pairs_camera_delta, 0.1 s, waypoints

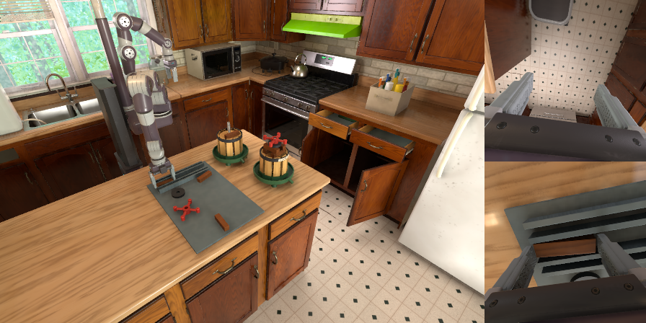R -409 103 1328, 3 82 57, 79 -37 49, 94. L -484 -578 1761, 4 83 56, -60 -43 67, 94. Base. Camera 1777, -3 -82 -57

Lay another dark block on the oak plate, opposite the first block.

R: position x=+0 y=+3 z=+2 | L: position x=+0 y=+0 z=+0 rotation rx=-0.1 ry=+0.0 rz=-0.1 | base forward=+0 left=+0 turn_left=+0.0
